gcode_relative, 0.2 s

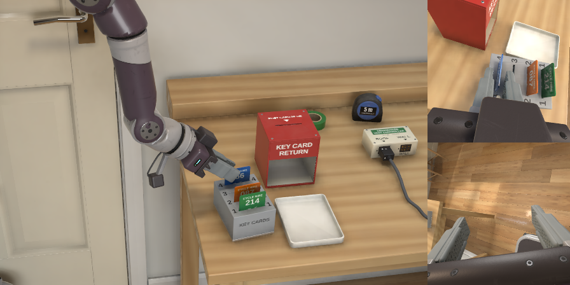R 362 -52 285, 44 53 -72, 34 -84 -41, 94. L 194 692 98, -11 75 -65, 99 14 0, 18. Camera 1311 447 959, -81 15 -57, 17 98 2

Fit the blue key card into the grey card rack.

T2 G91 G1 X-0.8 Y4.3 Z-4.9
